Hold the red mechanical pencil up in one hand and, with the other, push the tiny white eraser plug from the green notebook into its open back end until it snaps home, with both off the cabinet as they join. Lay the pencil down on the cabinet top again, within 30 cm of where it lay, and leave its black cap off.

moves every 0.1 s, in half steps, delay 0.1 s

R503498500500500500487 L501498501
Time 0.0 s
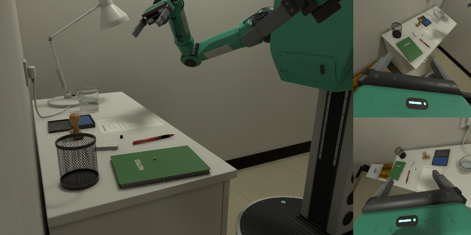C518 R473504512464557427426531560110e520534617 L536504380434563540545490589110e642529352

R507510490
R515528472501502501485
R526550452506506503500 L503498500
R534566434506508503487
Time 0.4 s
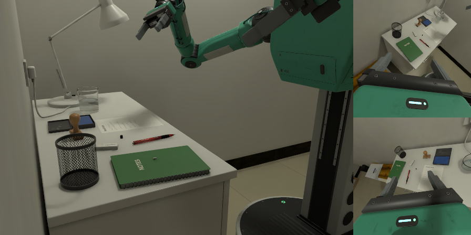C518 R475509508463558428427530561085e519536616 L536504380434563540545490589110e642529352

R537574425506508503500
R539578424507508505487
R537578425507508505500
R534578425507510505488
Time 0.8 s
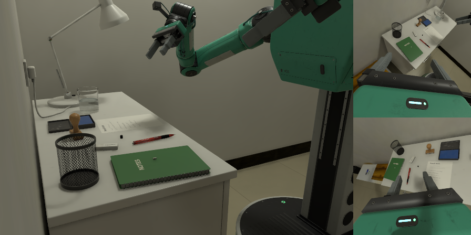C518 R483526492457561433430524567059e517544605 L536504379434563540545490589110e642529352

R532580425508510506500
R527582426510512505487
R523584427510512505500
R520586427511514506500
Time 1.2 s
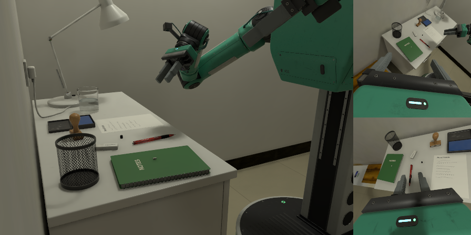C518 R489544475449563441435517574034e516556589 L536504379434563540545490589110e642529352

R511580435511514506500
R502570443511514506500e497514440
R498564450511514506500e452448463
R489556464511514506500e427406474
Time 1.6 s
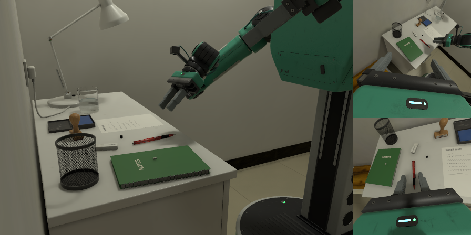C518 R491561460441565453443508582034e518564572 L536504379434563540545490589110e642529352

R480546481511514506500e437412476
R483526494507508502500e465448480
R494506500503502500500e488480492
hold
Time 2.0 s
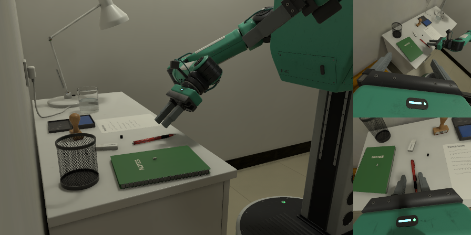C518 R488570456434565462450500586034e506548567 L536505379434563540545490589110e642530352

hold
hold
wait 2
R501496504
hold
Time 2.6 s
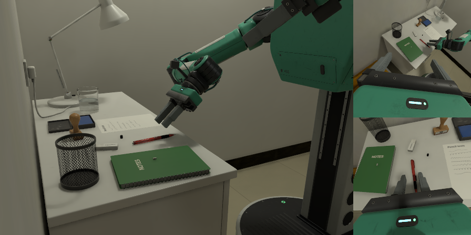C518 R488570456435565462449500586034e506547567 L536504379434563540545490589110e642529352

hold
hold
R487508495500500500494 L487512509489508502492
R474518486 L471526519477516505483
R461530481 L455542528467524506500
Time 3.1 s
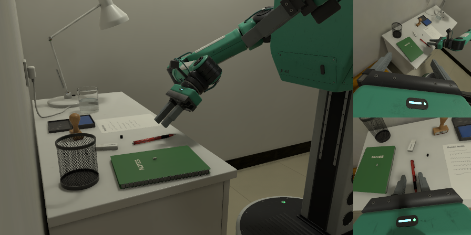C518 R487570456435565462449500586033e506547567 L535505380434564540547493588107e641530353

R457536480e498496489 L448550532457532507492
R467534484e495490491 L446552533454536507500
R481526491e495490494 L449550533456536505491
R492518497e494492497 L451550532457538504500
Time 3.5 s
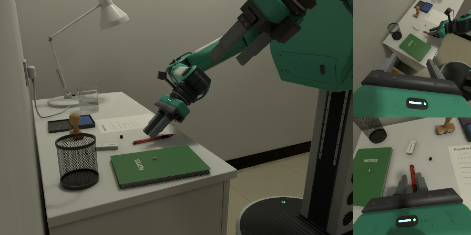C518 R479578451435566462449500586028e505547564 L524516385440572534565520573085e630531355

R497514500500498500479e494492500 L452550531457540504492
R501508501e496494501 L453550529459540502500
R501508501e499498499 L453548529462540503491
R500508500e500500497 L455550528463542501500
